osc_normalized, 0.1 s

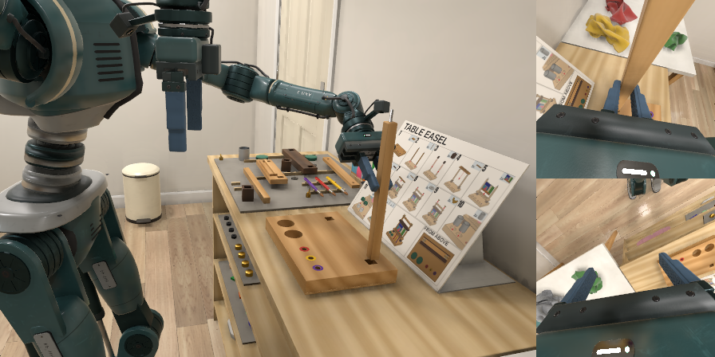R 303 -265 353, 0 0 -100, 0 100 0, 110. L 640 -36 207, 23 -78 -58, -96 -27 0, 19. Base. Camera 411 -822 483, 1 94 -33, 100 1 4

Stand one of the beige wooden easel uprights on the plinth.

[0.000, 0.000, 0.000, 0.000, 0.000, 0.000, -1.00, -0.005, 0.003, -0.010, 0.000, 0.000, 0.000, 1.00, 0.000, 0.000, 0.000]
